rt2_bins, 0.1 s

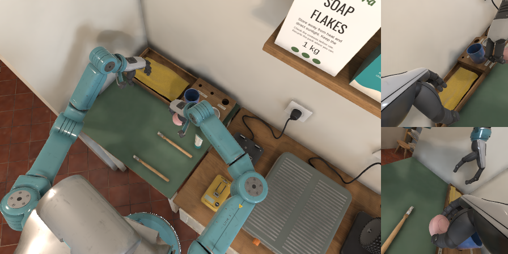R 574 -23 96, 0 -1 -100, 50 87 0, 46, tips 16 16 124, 21 77 125, 3 77 125. L 651 174 163, -1 1 -100, -90 43 1, 62, tips 15 -8 124, 21 -85 125, 4 -86 125. Base. Camera 154 -203 1106, 37 11 -92, 35 -93 3

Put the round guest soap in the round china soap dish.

0 134 119 141 128 128 128 170 128 128 128 128 128 128 128 128 128 128 128 128 128 128 128 90 128 128 128 128 128 128 128 128 128 128 128 128
